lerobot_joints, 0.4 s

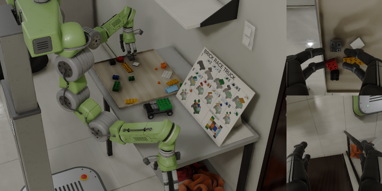R joints 55 -9 51 74 110 160 -28, 311 -529 101, 0 0 -100, 14 99 0, 126, tips 18 -74 147, 18 74 147, -18 74 147, -18 -74 147. L joints 29 33 17 48 138 121 -162, 564 464 46, 0 0 -100, -3 -100 0, 40, tips 18 28 131, 18 -28 131, -18 -28 131, -18 28 131. Torso joints 647. Base. Camera -258 -1593 1439, 32 73 -61, 91 -41 0
{"right_j1.pos": 55.3, "right_j2.pos": -8.7, "right_j3.pos": 51.2, "right_j4.pos": 74.4, "right_j5.pos": 109.6, "right_j6.pos": 159.9, "right_j7.pos": -27.9, "right_grip.pos": 100, "right_thumb_x.pos": 18.4, "right_thumb_y.pos": -73.8, "right_thumb_z.pos": 146.7, "right_index_x.pos": 18.4, "right_index_y.pos": 73.6, "right_index_z.pos": 146.7, "right_middle_x.pos": -18.4, "right_middle_y.pos": 73.7, "right_middle_z.pos": 146.7, "right_ring_x.pos": -18.4, "right_ring_y.pos": -73.6, "right_ring_z.pos": 146.7, "left_j1.pos": 28.9, "left_j2.pos": 33.4, "left_j3.pos": 16.8, "left_j4.pos": 47.7, "left_j5.pos": 138.3, "left_j6.pos": 121.3, "left_j7.pos": -162.1, "left_grip.pos": 32, "left_thumb_x.pos": 18.5, "left_thumb_y.pos": 28.1, "left_thumb_z.pos": 130.6, "left_index_x.pos": 18.4, "left_index_y.pos": -28.0, "left_index_z.pos": 130.8, "left_middle_x.pos": -18.4, "left_middle_y.pos": -28.0, "left_middle_z.pos": 130.7, "left_ring_x.pos": -18.4, "left_ring_y.pos": 28.1, "left_ring_z.pos": 130.7, "t1.pos": 646.7, "forward.pos": 0.0, "left.pos": 0.0, "turn_left.pos": 0.0}

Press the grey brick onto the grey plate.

{"right_j1.pos": 55.3, "right_j2.pos": -8.7, "right_j3.pos": 51.2, "right_j4.pos": 74.4, "right_j5.pos": 109.6, "right_j6.pos": 159.9, "right_j7.pos": -27.9, "right_grip.pos": 100, "right_thumb_x.pos": 18.4, "right_thumb_y.pos": -73.8, "right_thumb_z.pos": 146.7, "right_index_x.pos": 18.4, "right_index_y.pos": 73.6, "right_index_z.pos": 146.7, "right_middle_x.pos": -18.4, "right_middle_y.pos": 73.6, "right_middle_z.pos": 146.7, "right_ring_x.pos": -18.4, "right_ring_y.pos": -73.6, "right_ring_z.pos": 146.7, "left_j1.pos": 28.7, "left_j2.pos": 32.8, "left_j3.pos": 16.3, "left_j4.pos": 48.1, "left_j5.pos": 139.0, "left_j6.pos": 120.1, "left_j7.pos": -161.1, "left_grip.pos": 32, "left_thumb_x.pos": 18.5, "left_thumb_y.pos": 28.3, "left_thumb_z.pos": 130.9, "left_index_x.pos": 18.4, "left_index_y.pos": -27.6, "left_index_z.pos": 131.2, "left_middle_x.pos": -18.4, "left_middle_y.pos": -28.0, "left_middle_z.pos": 130.6, "left_ring_x.pos": -18.4, "left_ring_y.pos": 28.2, "left_ring_z.pos": 130.7, "t1.pos": 646.7, "forward.pos": 0.0, "left.pos": 0.0, "turn_left.pos": 0.0}
